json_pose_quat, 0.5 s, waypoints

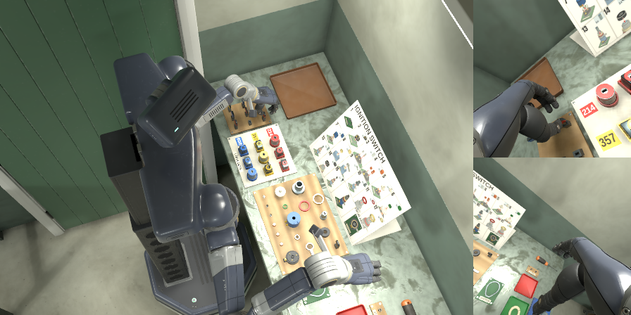R 381 -445 445, 0 0 -100, 100 0 0, 96, tips 15 -12 123, 21 106 124, 4 106 125, -13 107 122, -28 104 102. L 403 291 82, 0 1 -100, -100 -2 0, 21, tips 15 -29 124, 24 -65 126, 6 -65 125, -10 -40 66, -21 -40 59. Base. Camera 23 -690 1838, 11 42 -90, 96 -29 -2
{"right": {"position": [0.381, -0.445, 0.445], "rotation": [0.002, -0.707, -0.707, 0.000], "gripper": 0.096, "thumb": [0.015, -0.012, 0.123], "index": [0.021, 0.106, 0.124], "middle": [0.004, 0.106, 0.125], "ring": [-0.013, 0.107, 0.122], "little": [-0.028, 0.104, 0.102]}, "left": {"position": [0.403, 0.291, 0.082], "rotation": [0.003, -0.715, 0.699, 0.001], "gripper": 0.021, "thumb": [0.015, -0.029, 0.124], "index": [0.024, -0.065, 0.126], "middle": [0.006, -0.065, 0.125], "ring": [-0.010, -0.040, 0.066], "little": [-0.021, -0.040, 0.059]}, "base": [0.000, 0.000, 0.000]}

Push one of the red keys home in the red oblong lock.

{"right": {"position": [0.381, -0.446, 0.445], "rotation": [0.001, -0.707, -0.707, 0.000]}, "left": {"position": [0.396, 0.297, 0.056], "rotation": [0.003, -0.712, 0.703, 0.002], "thumb": [0.015, -0.028, 0.124], "middle": [0.006, -0.064, 0.125], "little": [-0.022, -0.040, 0.058]}}
